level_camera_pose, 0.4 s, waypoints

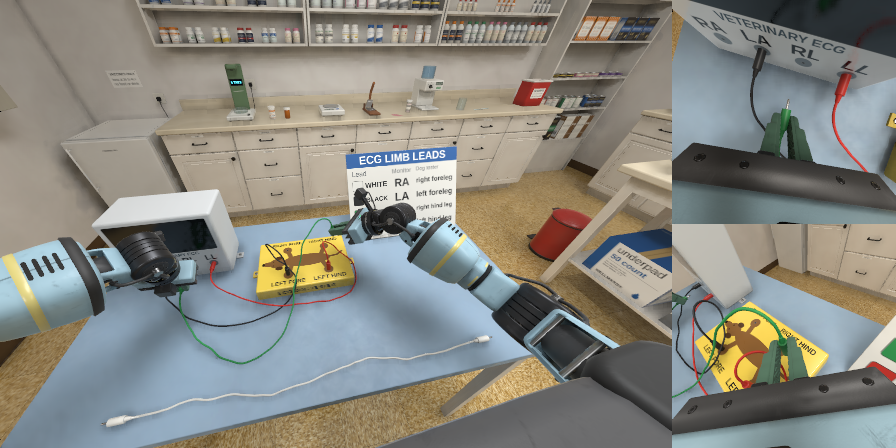R -4 444 517, -74 53 41, 47 -3 88, 11. L -411 505 357, -25 91 32, 95 16 28, 11. Base. Camera 571, 0 63 78, 100 0 0
R499611379426553541547497588011 L397626339475591532595516528011 B500500500

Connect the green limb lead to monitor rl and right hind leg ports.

R492619383424548544549499587000 L396628348478592533597517519000
